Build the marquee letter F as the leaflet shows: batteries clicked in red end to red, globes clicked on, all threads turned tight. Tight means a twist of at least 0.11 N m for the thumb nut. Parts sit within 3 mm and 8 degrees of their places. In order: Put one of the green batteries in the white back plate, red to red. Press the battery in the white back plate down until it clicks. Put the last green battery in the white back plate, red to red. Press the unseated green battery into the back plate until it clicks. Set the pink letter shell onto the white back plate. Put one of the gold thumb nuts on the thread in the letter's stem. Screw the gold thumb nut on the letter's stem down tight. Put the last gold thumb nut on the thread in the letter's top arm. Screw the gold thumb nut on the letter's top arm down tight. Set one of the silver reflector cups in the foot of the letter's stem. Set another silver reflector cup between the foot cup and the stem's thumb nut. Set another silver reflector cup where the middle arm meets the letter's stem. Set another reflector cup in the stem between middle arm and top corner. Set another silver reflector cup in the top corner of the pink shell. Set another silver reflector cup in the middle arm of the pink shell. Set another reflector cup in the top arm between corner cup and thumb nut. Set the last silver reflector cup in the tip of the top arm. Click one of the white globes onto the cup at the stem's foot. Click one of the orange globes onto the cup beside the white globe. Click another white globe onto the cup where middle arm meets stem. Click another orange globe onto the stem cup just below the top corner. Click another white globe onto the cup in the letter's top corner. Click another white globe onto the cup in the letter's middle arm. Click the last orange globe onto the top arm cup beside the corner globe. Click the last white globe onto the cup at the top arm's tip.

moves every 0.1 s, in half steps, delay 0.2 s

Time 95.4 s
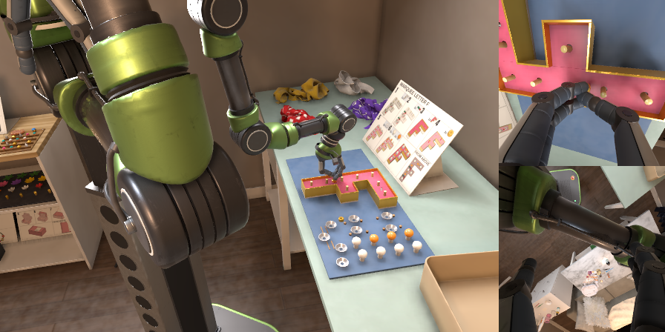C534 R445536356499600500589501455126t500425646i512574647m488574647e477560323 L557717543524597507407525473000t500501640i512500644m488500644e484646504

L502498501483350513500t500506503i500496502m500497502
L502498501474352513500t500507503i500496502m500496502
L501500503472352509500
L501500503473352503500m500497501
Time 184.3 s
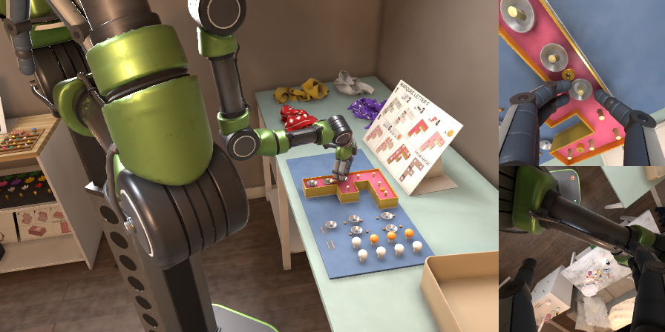C534 R445536356499600500589501455126t500425646i512574647m488574647e478560323 L566719544498600498558502581033t500526645i512478646m488475647e477646500

L497472501
L491460483500488500500i500495502
L482460455500468500500t500499500i500498500m500498500
L470474420500448500500t500499500
L460488389501438498500i500501499
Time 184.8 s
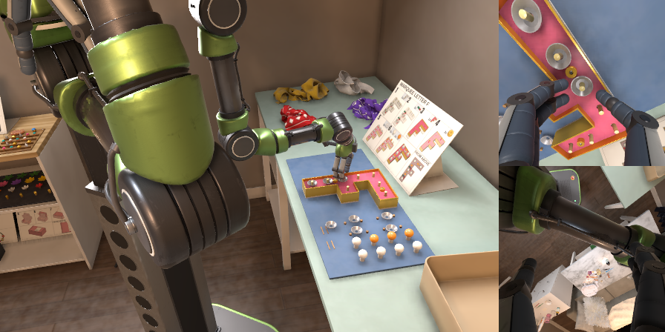C534 R445536356499600500589501455126t500425646i512574647m488574647e477560323 L565714541499600498553503585038t500528645i512472647m488475647e475646499

L453500372501434498500
L448508365500434500500t500500501
L449514363500434500500
L448520362499434502500
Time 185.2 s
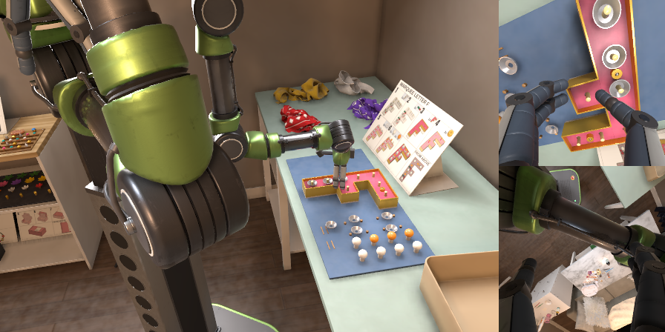C534 R445536356499600500589501455126t500425646i512574647m488574647e478560323 L558713522500600498521502598038t500528645i512473646m488473647e468646498

L452528371499436502500
L455536382499440502500
L465540408499448502500
L474542437497460501500
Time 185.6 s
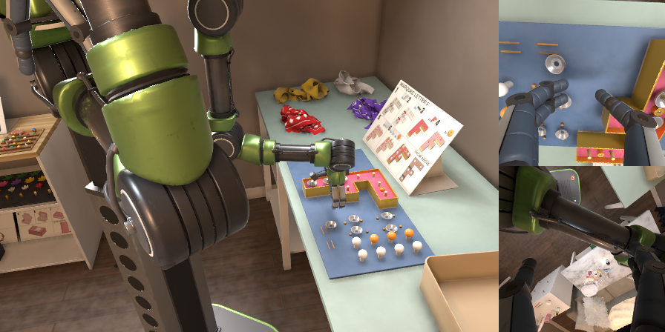C534 R445536356499600500589501455126t500425646i512574647m488574647e478560323 L550717501501600499485501599038t500528646i512473646m488473647e468646500

L485534466497472501500
hold
L497508494
L498502499
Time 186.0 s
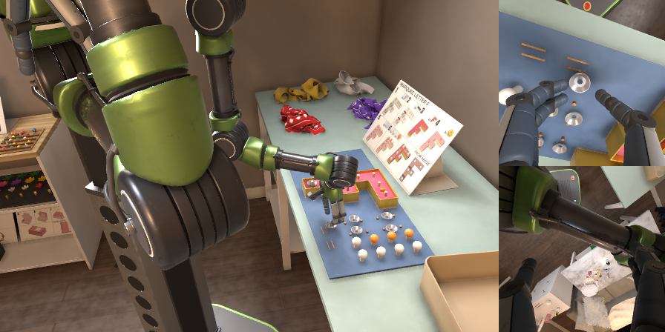C534 R445536356499600500589501455126t500425646i512574647m488574647e477560323 L546723493502600499467501594038t500528646i512473646m488473647e470646500

hold
hold
L499518502497500501500t500501500i500499500m500499500
L499532502
L499538502
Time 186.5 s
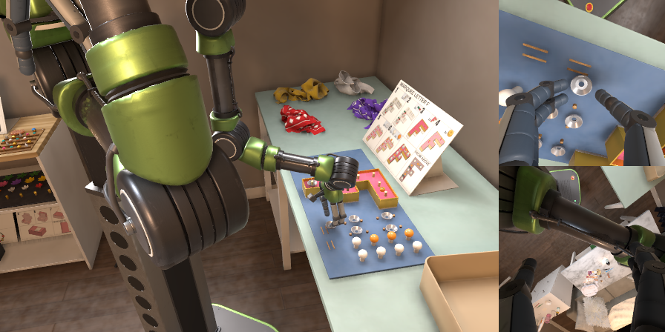C534 R445536356499600500589501455126t500425646i512574647m488574647e477560323 L546723493501600499466502594038t500528646i512473646m488473647e471646500

L499532502
L499520502
hold
Lt500501500
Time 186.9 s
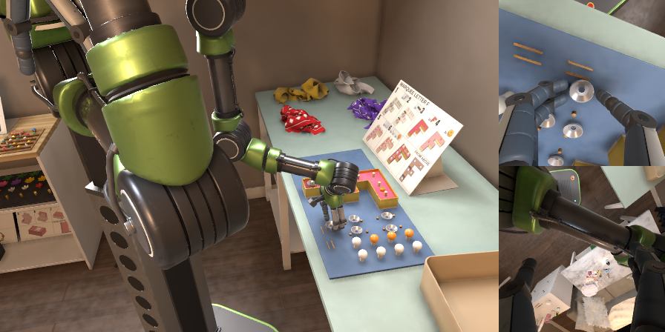C534 R445536356499600500589501455126t500425646i512574647m488574647e477560323 L546729493501600498466502594039t500528646i512472646m488472647e472646499

hold
L499504502
hold
Lt500496500i500504500m500505500
L499502502
L499500502t500496500i500504500m500505500
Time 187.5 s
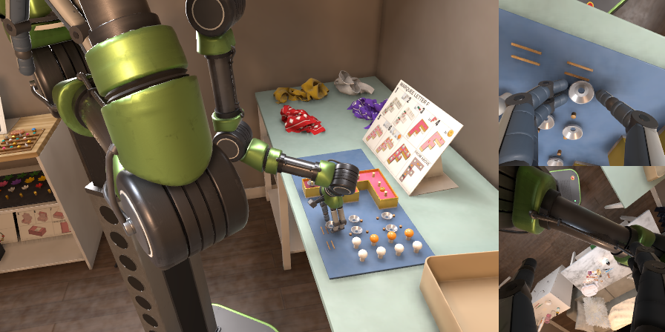C534 R445536356499600500589501455126t500425646i512574647m488574647e478560323 L546729493501600498466502594039t500528645i512472646m488473647e473646499

Lt500495500i500504500m500505500
L500488500497500501500i500504500
L499468502t500495500i500504500
L510448519t500499500i500501500
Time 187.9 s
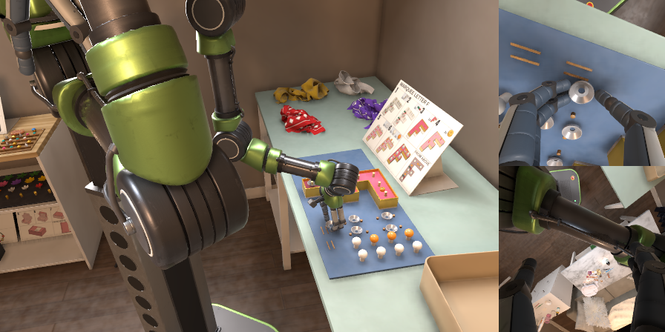C534 R445536356499600500589501455126t500425646i512574647m488574647e478560323 L546729493501600498466502594031t500526646i512477646m488479647e473646499

L527432550500496500500t500495498i500504499m500505498
L547432582500494500500t500491497i500507498m500509497
L565444611500492500500t500490496
L574460628t500490497i500508498m500509498
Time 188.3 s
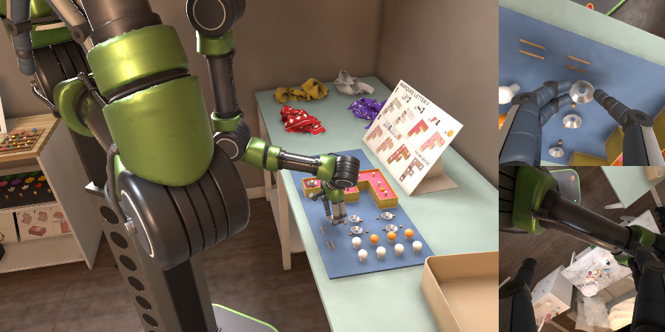C534 R445536356499600500589501455126t500425646i512574647m488574647e477560323 L548723495500600497465503594029t500524646i512478647m488479647e472646499

L581474636500494500500
L584482640503494499500
L585488641503494499500m500509497
L579492635503494499500
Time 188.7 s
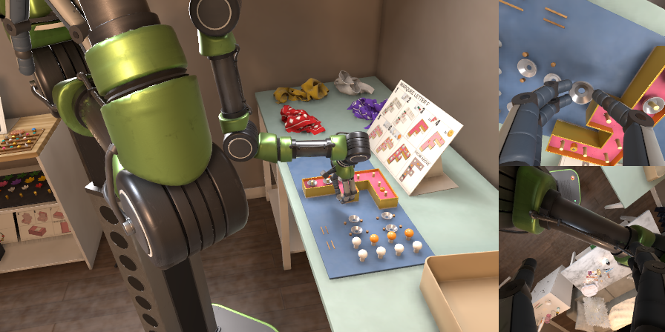C534 R445536356500600500589501455126t500425646i512574647m488574647e477560323 L561715516500600496462503592027t500523645i512479646m488480647e484646500

L572494624
L560496605
L547498580501498498500
L530498552
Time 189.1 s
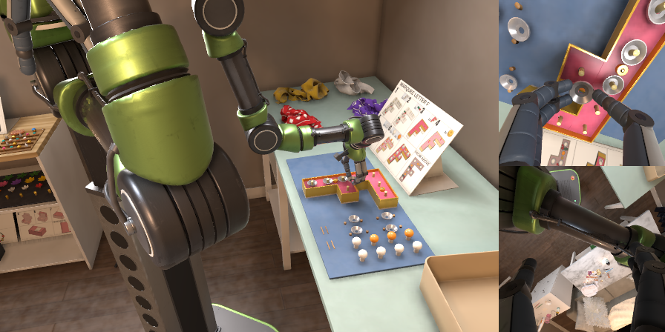C534 R445536356499600500589501455126t500425646i512574647m488574647e477560323 L575714537500600497459503591027t500523645i512479646m488480647e500643505

L515498527
hold
hold
hold
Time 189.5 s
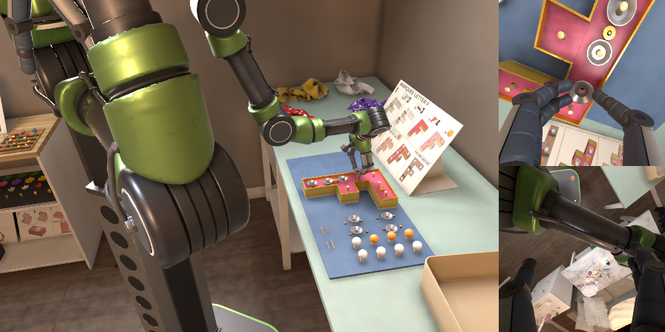C534 R445536356499600500589501455126t500425646i512574647m488574647e477560323 L580713545501600497458503591027t500523645i512479646m488480647e505641508

hold
hold
hold
hold
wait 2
